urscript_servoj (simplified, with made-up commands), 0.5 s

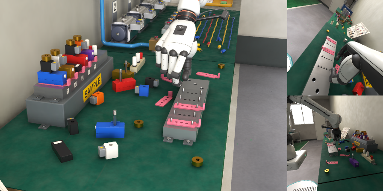R joints 7 12 112 23 76 -133, 526 83 66, -1 4 -100, 14 99 3, 21, tips 24 37 155, 24 96 156, 9 62 105, -14 57 93, -30 55 85. Torso joints 396. Base. Camera 350 1157 517, 24 -88 -41, -96 -27 2
servoj([0.1294, 0.2172, 1.9568, 0.4046, 1.3193, -2.3289])
rq_move(216)
set_thumb([0.024, 0.037, 0.155])
set_index([0.024, 0.096, 0.156])
set_middle([0.009, 0.062, 0.105])
set_ring([-0.014, 0.057, 0.093])
set_little([-0.030, 0.055, 0.085])
set_torso([0.396])
set_base([0.000, 0.000, 0.0000])

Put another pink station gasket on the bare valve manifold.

servoj([0.3311, 0.3091, 1.8616, 0.4141, 1.2895, -2.2960])
set_ring([-0.014, 0.057, 0.094])
set_little([-0.030, 0.055, 0.084])
